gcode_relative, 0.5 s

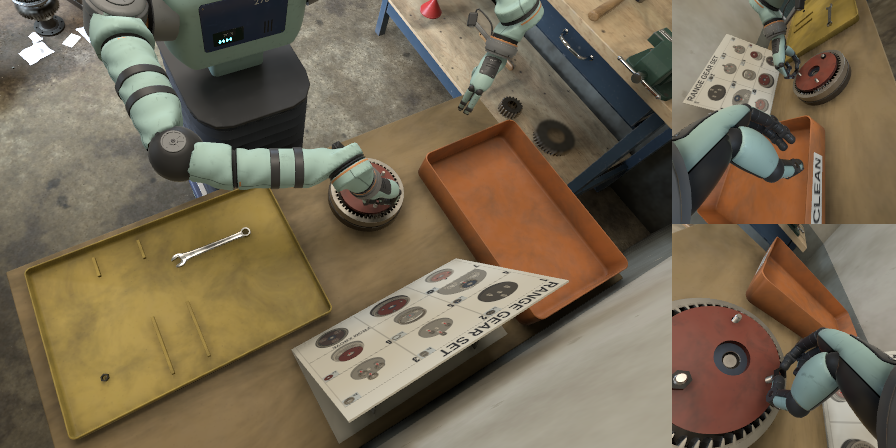R 532 119 68, 0 0 -100, 36 93 0, 4, tips 15 27 90, 16 49 91, 5 37 58. L 430 388 168, 1 0 -100, -64 77 0, 20, tips 12 -23 104, 20 -55 106, 6 -56 105. Base. Camera 828 -257 890, -32 29 -90, 47 88 12

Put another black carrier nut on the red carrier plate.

T1 G91 G1 X-0.5 Y-1.6 Z0.3 A0.0 B0.0 C0.0 S0.8
